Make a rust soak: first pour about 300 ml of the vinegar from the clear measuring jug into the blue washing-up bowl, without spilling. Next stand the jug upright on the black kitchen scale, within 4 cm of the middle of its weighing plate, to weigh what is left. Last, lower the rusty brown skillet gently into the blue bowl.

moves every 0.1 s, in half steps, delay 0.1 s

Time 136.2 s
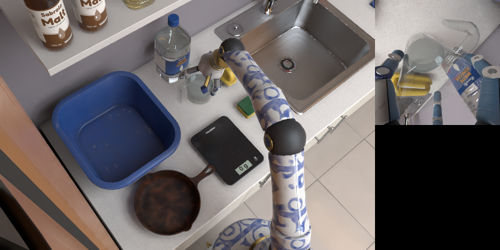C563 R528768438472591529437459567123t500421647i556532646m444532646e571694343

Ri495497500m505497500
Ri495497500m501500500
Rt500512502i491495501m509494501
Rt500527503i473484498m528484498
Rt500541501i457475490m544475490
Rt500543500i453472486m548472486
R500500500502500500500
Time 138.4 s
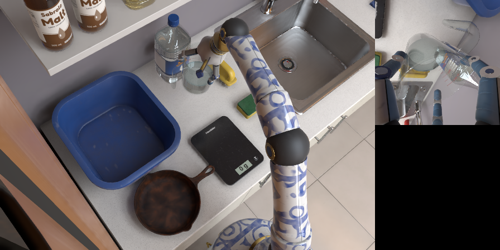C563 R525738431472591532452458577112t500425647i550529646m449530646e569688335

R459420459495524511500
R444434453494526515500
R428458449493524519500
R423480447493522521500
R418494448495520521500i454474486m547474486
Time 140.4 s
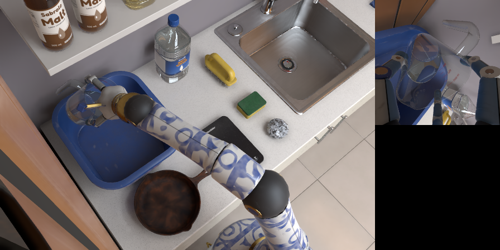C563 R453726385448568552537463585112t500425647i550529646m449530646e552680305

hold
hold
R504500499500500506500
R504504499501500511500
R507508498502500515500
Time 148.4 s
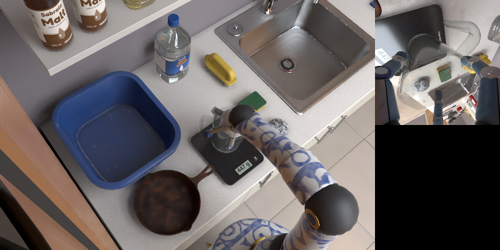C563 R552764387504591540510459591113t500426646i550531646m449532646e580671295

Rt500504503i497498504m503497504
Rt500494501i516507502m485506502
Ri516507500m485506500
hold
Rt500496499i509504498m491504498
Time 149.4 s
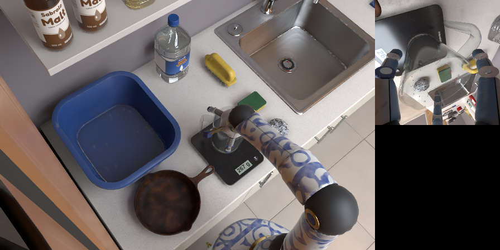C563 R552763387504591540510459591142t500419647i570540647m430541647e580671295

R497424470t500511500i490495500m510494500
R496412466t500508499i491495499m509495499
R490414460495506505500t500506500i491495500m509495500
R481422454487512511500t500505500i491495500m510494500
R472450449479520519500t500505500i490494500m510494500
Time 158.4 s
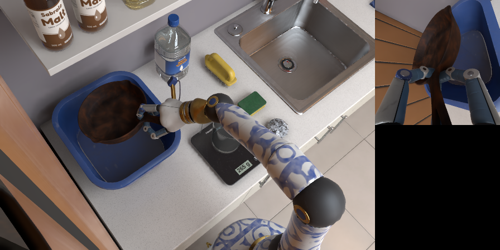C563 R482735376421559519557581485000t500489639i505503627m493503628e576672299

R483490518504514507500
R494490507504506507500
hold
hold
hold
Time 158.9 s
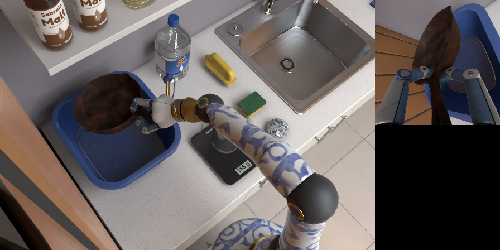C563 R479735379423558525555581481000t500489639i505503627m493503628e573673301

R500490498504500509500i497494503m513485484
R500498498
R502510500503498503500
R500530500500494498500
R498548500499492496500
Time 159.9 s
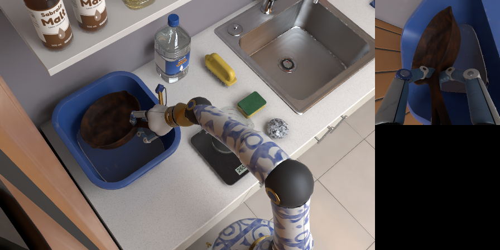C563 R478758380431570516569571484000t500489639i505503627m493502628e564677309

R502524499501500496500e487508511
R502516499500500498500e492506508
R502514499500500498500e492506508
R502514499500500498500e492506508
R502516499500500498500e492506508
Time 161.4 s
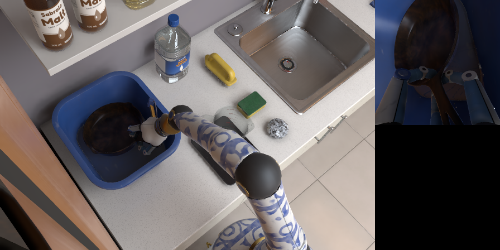C563 R477781380447584512582554482002t500490635i500505628m488503628e550684316

R498526501498500491500e477516509
R498518501500502492500t500523474i489487482m517483487e480512505
R500514502500502494500e483510504
R500512500500502494500t500521476m517482485e484512504
R498514501500502494500e484512504
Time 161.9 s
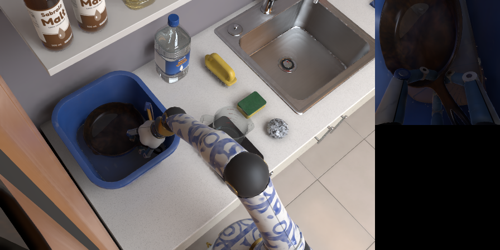C563 R477788380454588510586547482003t500492632i500507629m488505630e545688318

R498512501500502494500t500522475i494490490m517480482e484512504
R498508500e487510503
R500502500e491506502
Rt500521477i493490490e493504502
hold
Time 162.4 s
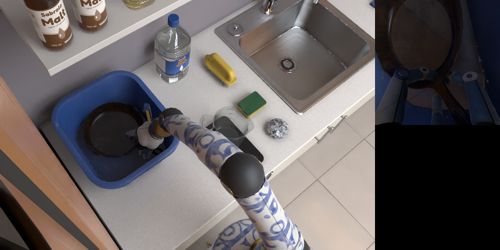C563 R477791380456589510587545481004t500492632i500508630m489506630e542689318

Rm518479480
R500504500498500493500t500512489i496495495m511490491
Rt500501500i499500500m501500500
Rt500499500i501500500m500500501
R500502498t500498501i501500500m499500500
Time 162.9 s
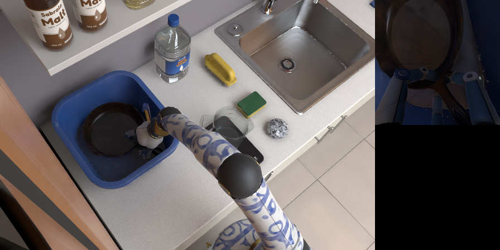C563 R477791380458590509588543481004t500492632i501509630m489506631e541690318

Rt500497500i502501500m498501500
Ri502501499m498502499
Rt500490500i511503501m493505501
Rt500485501i517505502m488508501
Rt500485500i519505502m487508502
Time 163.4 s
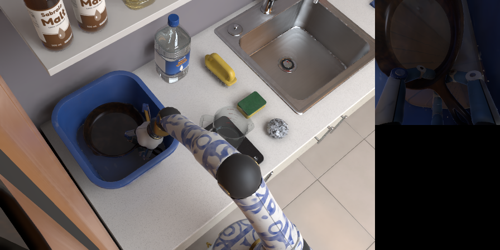C563 R477791380459591509589542480016t500484632i507511630m484509631e541690318

Rm491505501
Rt500496500i508501501m497502501
Rm501499500
hold
hold
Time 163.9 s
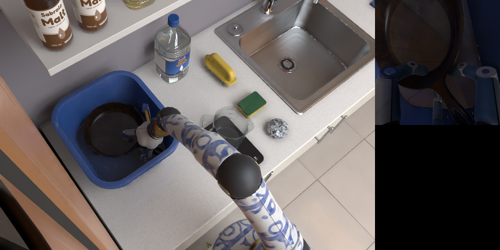C563 R477791380459591509589542480041t500472633i524514633m475514633e541690318

hold
hold
R502484500t500495501i505503502m496503502
R504468499t500492505i510506508m491505508
R505450497t500487512i511506512m489506512
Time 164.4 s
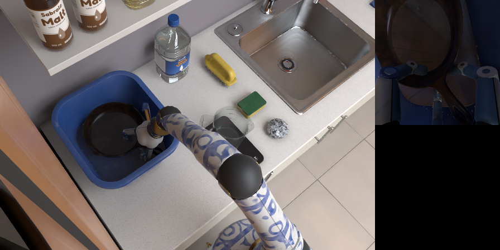C563 R477788380459591509588542480049t500468634i528516635m472516635e542689316

R506434500500500502500t500485512i515509512m486508511
R506418500500500506500t500483508i516509507m484509507
R504408499503500513500t500482503i515509503m485509503
R504402499504500516500i510506500
R504398499502500517500
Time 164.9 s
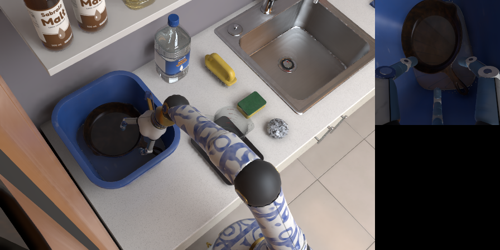C563 R478768380453587511585549481096t500445647i549528647m452528647e549683312

R506396500502500517500
R513398497504500517500
R529402493505500520500
R544410489505500522500
R560418484503500521500
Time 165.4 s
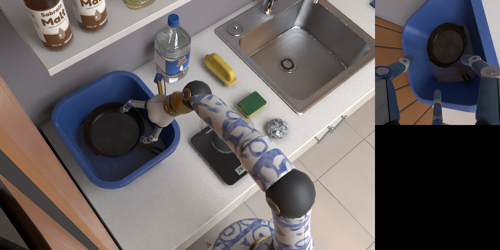C563 R482741379438577514575563483103t500440647i552530647m449530647e563675304

R567430482503498519500
R562442483504498517500
R553452485503500513500
R538466489502500509500
R524478494500500506500
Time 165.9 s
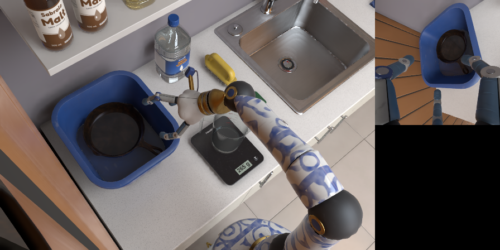C563 R498724374427566517564575486104t500440647i552530647m449530647e582671293

R511490499
hold
R500500500
hold
hold
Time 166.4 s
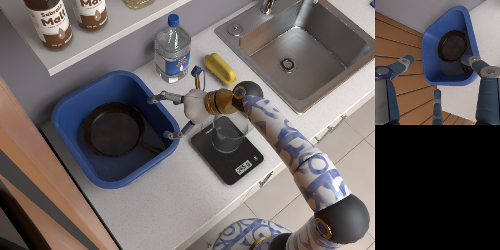C563 R500722374425564517563577486103t500440647i552530647m449530647e585671291

hold
hold
hold
hold
hold
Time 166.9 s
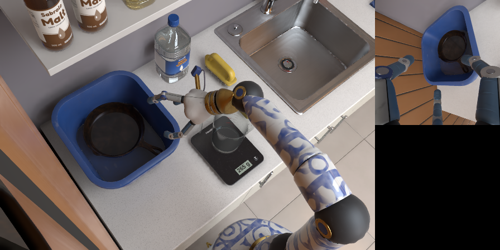C563 R500722374425564517563577486103t500440647i552530647m449530647e585671291

hold
hold
hold
hold
hold
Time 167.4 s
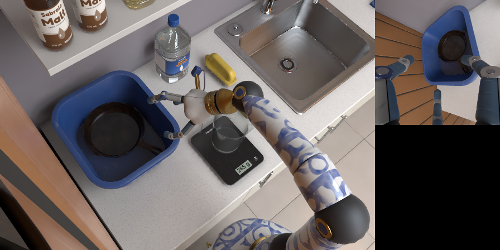C563 R500722374425564517563577486103t500440647i552530647m449530647e585671291

hold
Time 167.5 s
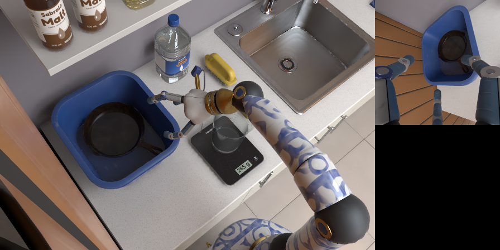C563 R500722374425564517563577486103t500440647i552530647m449530647e585671291

hold
R500500500
done
